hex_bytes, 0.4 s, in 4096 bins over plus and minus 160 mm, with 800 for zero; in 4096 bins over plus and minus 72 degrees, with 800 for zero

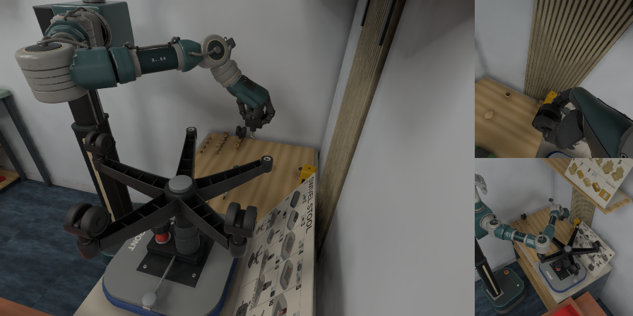R 58 328 683, 7 96 26, 96 0 -27, 40, tips 15 19 124, 24 74 125, 6 74 125, -11 42 56, -22 42 51. Base. Camera 1429, 1 57 82, 100 -2 0

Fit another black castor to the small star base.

4F59FB519800800800BD1800800800800800800800800800800800800800800800800800800
